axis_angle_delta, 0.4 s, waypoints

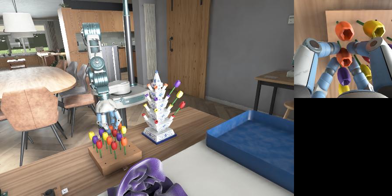R 392 -241 856, 21 0 -98, 69 -71 15, 24, tips 0 -21 158, 23 0 157, 0 22 158, -22 0 158. Base. Camera 1204 -551 1306, -78 53 -32, 58 82 -5

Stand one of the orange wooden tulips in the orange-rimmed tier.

position: 0.0 0.0 0.3; rotation: -0.29 -0.95 -0.09 0.1; gripper: 0.7; thumb: 0.0 1.2 -0.5; index: -1.6 0.0 -0.7; middle: 0.0 -1.8 -0.8; ring: 1.6 0.0 -0.8
base: 0.0 0.0 0.0
